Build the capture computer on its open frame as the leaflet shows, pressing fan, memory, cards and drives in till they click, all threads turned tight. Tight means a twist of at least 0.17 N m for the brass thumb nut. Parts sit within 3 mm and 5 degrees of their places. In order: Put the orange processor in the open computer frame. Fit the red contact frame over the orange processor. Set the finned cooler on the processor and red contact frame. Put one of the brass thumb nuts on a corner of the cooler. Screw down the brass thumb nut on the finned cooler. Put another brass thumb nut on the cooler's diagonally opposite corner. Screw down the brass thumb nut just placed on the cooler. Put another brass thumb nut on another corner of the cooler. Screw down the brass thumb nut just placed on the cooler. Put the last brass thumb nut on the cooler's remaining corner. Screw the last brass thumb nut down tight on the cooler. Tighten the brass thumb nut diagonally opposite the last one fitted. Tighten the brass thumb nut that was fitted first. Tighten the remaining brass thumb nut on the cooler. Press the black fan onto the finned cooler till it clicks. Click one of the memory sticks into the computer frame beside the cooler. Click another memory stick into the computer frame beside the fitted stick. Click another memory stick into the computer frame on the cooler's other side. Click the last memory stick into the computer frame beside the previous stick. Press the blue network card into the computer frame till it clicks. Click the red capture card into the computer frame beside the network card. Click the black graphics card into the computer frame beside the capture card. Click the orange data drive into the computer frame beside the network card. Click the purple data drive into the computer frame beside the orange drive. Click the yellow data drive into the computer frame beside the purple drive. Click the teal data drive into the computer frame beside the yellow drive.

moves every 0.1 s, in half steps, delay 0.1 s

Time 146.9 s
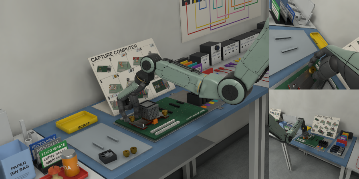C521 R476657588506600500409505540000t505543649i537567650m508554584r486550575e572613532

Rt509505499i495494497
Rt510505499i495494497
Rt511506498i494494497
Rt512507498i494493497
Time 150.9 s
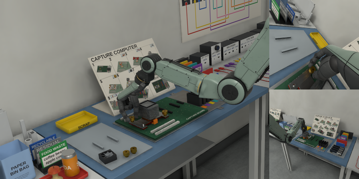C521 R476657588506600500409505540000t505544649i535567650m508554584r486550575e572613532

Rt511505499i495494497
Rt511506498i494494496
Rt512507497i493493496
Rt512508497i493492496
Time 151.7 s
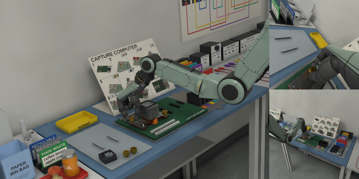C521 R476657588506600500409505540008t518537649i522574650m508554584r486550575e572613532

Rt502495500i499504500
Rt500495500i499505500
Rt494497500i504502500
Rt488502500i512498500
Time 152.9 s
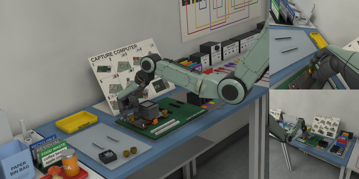C521 R476657588506600500409505540000t506543649i535567650m508554584r486550575e572613532

Rt511506498i494493496
Rt512506498i493494496
Rt513507497i493493496
Rt514508497i494492496
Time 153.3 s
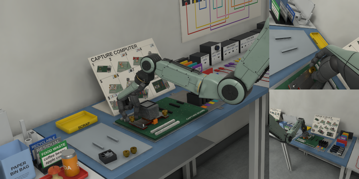C521 R476657588506600500409505540003t509540649i531571650m508554584r486550575e572613532

Rt513509497i494491497
Rt511511497
Rt507510497
Rt504505499i500495499
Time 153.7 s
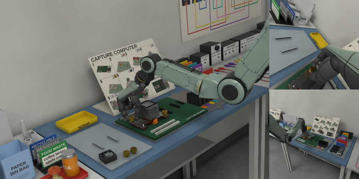C521 R476657588506600500409505540008t517537649i522574650m508554584r486550575e572613532

Rt504497500i500502500
Rt503495500i499505500
hold
Ri500503500
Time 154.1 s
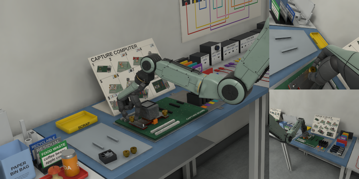C521 R476657588506600500409505540012t521534649i521576650m508554584r486550575e572613532

Rt499499500i501501500
hold
Ri499500500
Rt499501500i499501500m499500503r500499503
Rr500499505
Rt499500500i499502500r500499504
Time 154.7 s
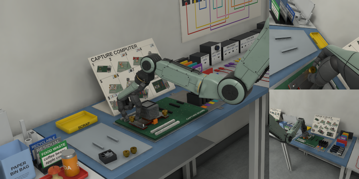C521 R476657588506600500409505540016t520532649i520580650m508554585r486549577e572613532

R501490493t499497500i499503500m500500502
R501476483500502500500
R502478460t500498500
R501490436500502503500m500499501
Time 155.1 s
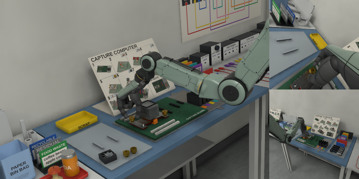C521 R476654585505600500409505541020t519530649i520582650m508554588r486549579e572614531

R501498415500504503500m500499501
R501500402500506503500m500499501
R502500398500506503500m500499501
R503500396499504502500
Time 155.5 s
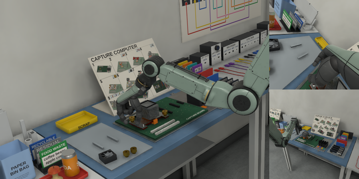C521 R477653566503600501410502545019t519530648i520583650m508553589r486549579e577619521

R502500398499504502500
R503500399499506502500
R503500409499504502500
R501500420500502503500
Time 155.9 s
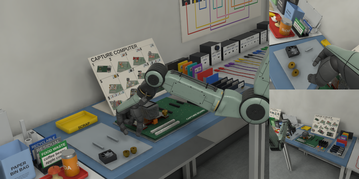C521 R477653543501600501412501548019t519530648i520583650m508552589r486549579e583623511

R500510443499502502500
R500520469
R500518487
hold
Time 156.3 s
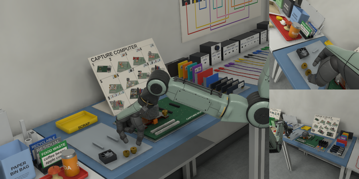C521 R477656533500600500413500549019t519530648i520583650m508552589r486549579e586624506

hold
hold
R502516501
R503530503
R503534500
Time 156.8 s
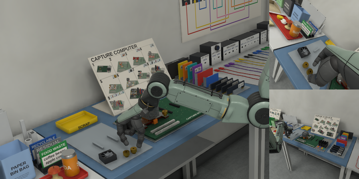C521 R478659533501600500413501549019t519530648i520583650m508552589r486549579e587624506

R500526500
R500514500502500501500
hold
hold
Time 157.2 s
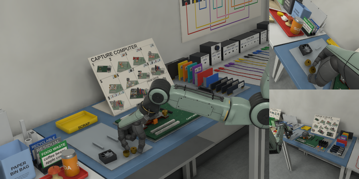C521 R478663533500600501413500549019t519530648i520583650m508552589r486549579e588625506

Rt500501500i500497500
Rt500505500i501494500
hold
Rt500504500i501494500
Rt500504500i501494500
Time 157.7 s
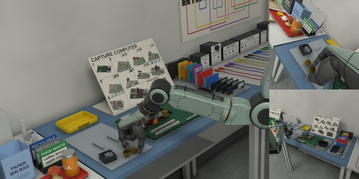C521 R478663533500600501413500549013t520533648i521578650m508552589r486549579e589625506

Ri500494500
Rt500500499i500498499
Rt500504499i500495498m500500499r500500499
Rt501509498i501492497m500500496r500500496
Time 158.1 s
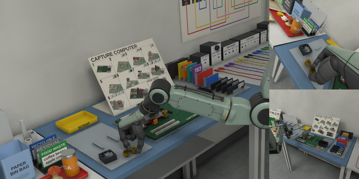C521 R478663533500600501413500549010t519534649i521574651m508552589r486549579e589625506

Rt501511498i501491498
Rm500500496r500500496
Ri502490497m500500496r500500497
Rm500500496r500500497
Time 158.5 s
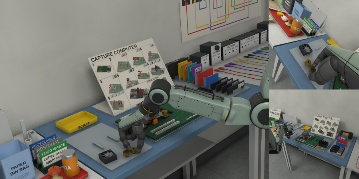C521 R478663533500600501413500549008t520536648i521573650m508552585r487549575e589625506

Rm500500496r500501497
hold
R502498501m500500496r500501497
R504490511500496500500
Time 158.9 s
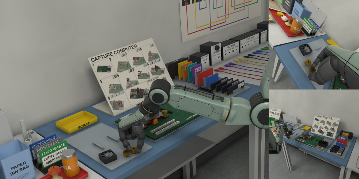C521 R478663533500600501413500549008t520535649i522573650m508553580r486549572e589625506

R507480526500490500500m500500497r500501497
R512476549499482502500m500501498
R517476571500472500500
R521476585500466500500m500501499r500501499
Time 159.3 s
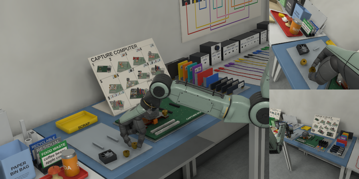C521 R479660538500600501409499542008t520535649i522573650m508553577r486551568e589625508

R523474592498464499500
R521472593498464499500
R521474590500464500500
R522478580500468500500
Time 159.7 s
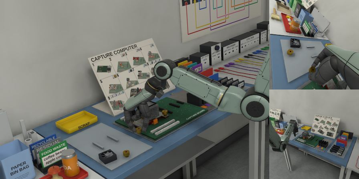C521 R484654558500600500401500516009t520535649i522573650m508554576r486551567e586623518

R519484568501474498500
R511498546501482498500
R505512525500490500500
R502512510
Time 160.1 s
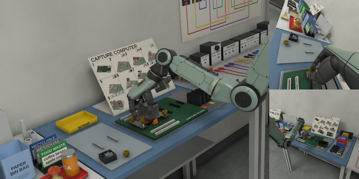C521 R488651573500600500400500496009t520535649i522573650m508554576r486551567e582619528

hold
hold
R500506500503500500500
R497514500504500498500
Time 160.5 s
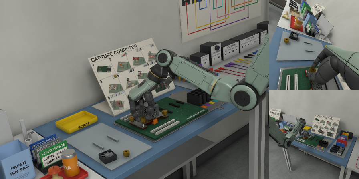C521 R488653574500600500400500494009t520535649i522573650m508554576r486551567e582619529

R498516499
R500514500
R502510501
hold
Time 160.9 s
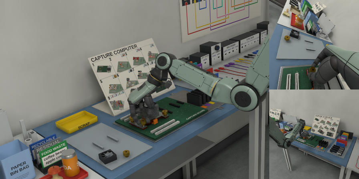C521 R488656574501600502400501494009t520536649i522573650m508554576r486551567e582619528

hold
hold
Rt501505499i501495499m500500501r500500501
Rt500496500i500504500m500500503r500499502
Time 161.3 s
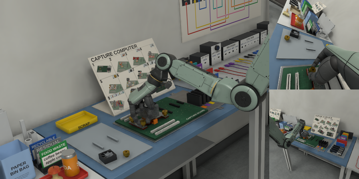C521 R488656574501600502400501494009t520536649i522573650m508554576r486551567e582619528

Rt498495500i502504500m500500504r500499503
Rt492497500i507502500r500499503
Rt487503500i512497500m500500502r500500503
Rt485508500i513493500m500500502r500500502
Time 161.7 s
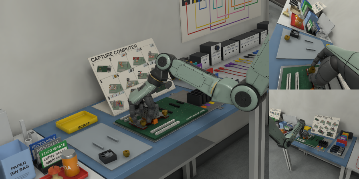C521 R488656574501600502400501494015t515532649i527577650m508554580r486550571e583619528

Rt490509500i509492500r500500502
Rt497510499i502491499m500500502
Rt504510499i496490498
Rt508511499i493489497r500500501
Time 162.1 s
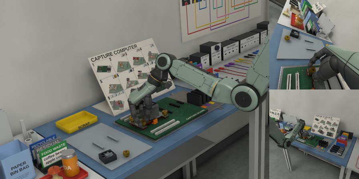C521 R488656574501600502400501494000t505542649i537566650m508554582r486550573e583619528

Rt509506500i494492498m500500501
Rt509505499i495493497
Rt510505498i495493496
Rt510506498i494493496
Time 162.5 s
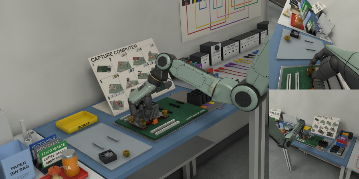C521 R488656574501600502400501494000t508541649i534567651m508554583r486550574e583619528

R500500500t511507498i493493496
Rt512508497i493492496m500500501
Rt512509497i494491496r500500501
Rt511510497i495489497
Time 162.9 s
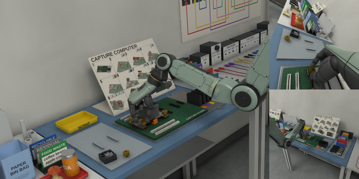C521 R488656574501600502400501494007t514537649i527572650m508554584r486550574e582619528

hold
Rt504499500i498501500
Rt502496499i499503499
Rt501496499i500504499
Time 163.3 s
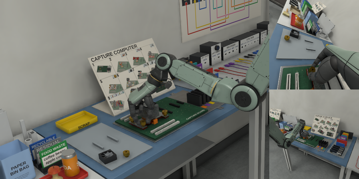C521 R488656574501600502400501494011t521534649i521575651m508554584r486550575e582619528

Rt495498500i504502500
Rt488501500i511499500
Rt484506500i515494500
Rt486509500i513492500
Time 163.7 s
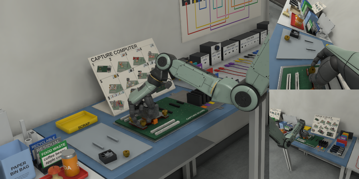C521 R488656574501600502400501494014t513532649i529576650m508554584r486550575e583619528

Rt493510500i505491499
Rt501511499i498490498
Rt507511499i493488497
Rt510507500i494492498
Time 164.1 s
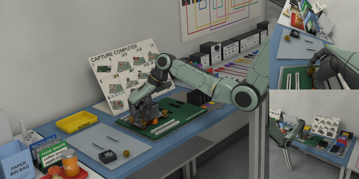C521 R488656574501600502400501494000t505542649i537566650m508554584r486550575e583619528

Rt509507499
Rt510507499i495493497
Rt510507498i494493496
Rt511507497i493493496
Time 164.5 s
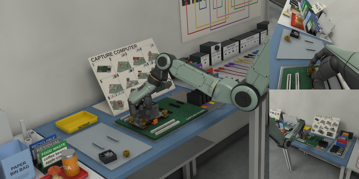C521 R488656574501600502400501494002t508540649i534568651m508554584r486550575e582619528

Rt512508497i493492496
Rt512510497i494491497
Rt510511497i494490497
Rt508512496
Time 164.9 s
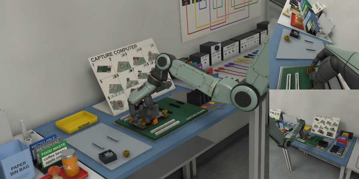C521 R488656574501600502400501494008t517536649i525572651m508554584r486550575e582619528

Rt503500499i497500499
Rt501497499i499502499
Rt500495500i499504500
Rt497497500i502503500
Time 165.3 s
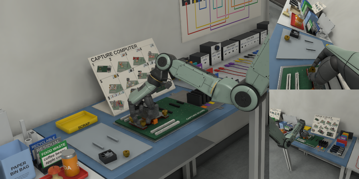C521 R488656574501600502400501494012t521534648i521575650m508554584r486550575e583619528

Rt491499500i509501500
Rt485505500i514496500
Rt484509500i514492500
Rt490509500i508491500
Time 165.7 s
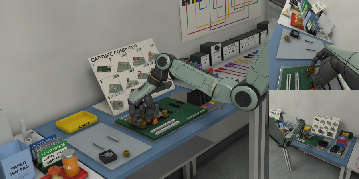C521 R488656574501600502400501494011t510534649i533575650m508554584r486550575e583619528

Rt498510499i500491498
Rt505510499i495489497
Rt509511499i494489497
Rt509506500i495493498
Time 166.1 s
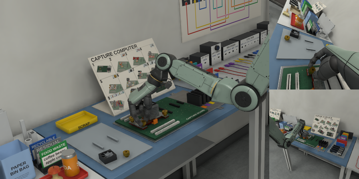C521 R488656574501600502400501494000t506543649i536566650m508554584r486550575e583619528

Rt510505499i495493497
Ri494494497
Rt511506498i494493497
Rt512507497i493493496
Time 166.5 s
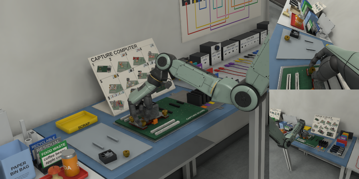C521 R488656574501600502400501494002t508540649i532568650m508554584r486550575e582619528

Rt512508497i493492496
Rt512509497i494491496
Rt511511497i496490497
hold
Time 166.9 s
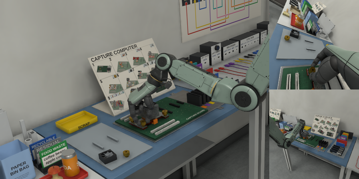C521 R488656574501600502400501494009t517536649i524573650m508554584r486550575e582619528

Rt504499500i498501500
Rt502496500i499504500
Rt500496499i500504499
Rt493498499i505502499
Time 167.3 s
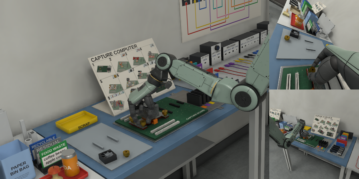C521 R488656574501600502400501494013t521533649i521576651m508554584r486550575e583619528

Rt487502500i512498500
Rt484507500i515493500
Rt488509500i512491500
Rt495509500i503491499
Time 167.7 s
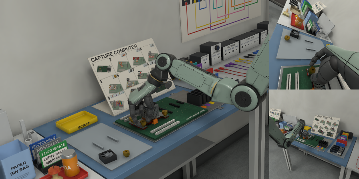C521 R488656574501600502400501494009t508535649i536573650m508554584r486550575e582619528

Rt502510499i496490498
Rt507511499i493489497
Rt510507500i495492498
Rt509507499i495492497
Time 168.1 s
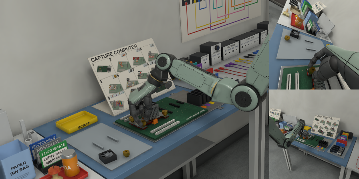C521 R488656574501600502400501494000t506542649i535567650m508554584r486550575e583619528

Rt510507499i495493497
Rt511507498i494493496
Rt512507497i493493496
Rt512508497i492492496
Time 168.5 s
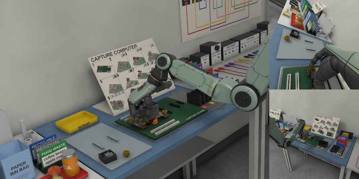C521 R488656574501600502400501494004t509539649i532570650m508554584r486550575e582619528

Rt512509497i493491496
Rt511511497i495489497
hold
Rt502500500i498500500
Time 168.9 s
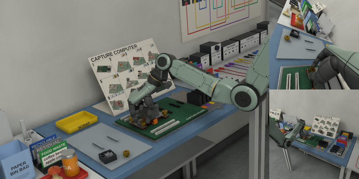C521 R488656574501600502400501494009t520536649i522573651m508554584r486550575e583619528

Rt500497499i499503499
Rt500496499i499504499
Rt496497499i503503499
Rt489500500i509500500
